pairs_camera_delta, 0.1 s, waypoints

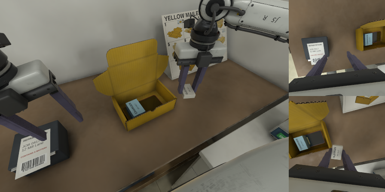R 156 -26 471, 1 69 72, 100 -8 6, 40. L -218 77 336, 12 63 77, 86 -45 24, 84. Base. Camera 439, 0 -68 -73

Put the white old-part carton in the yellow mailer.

R: position x=-72 y=-3 z=+8 rotation rx=+0.2 ry=-11.4 rz=-11.6 grip=-6 | L: position x=+0 y=+0 z=+0 rotation rx=+0.0 ry=+0.1 rz=-0.1 | base forward=+0 left=+0 turn_left=+0.0
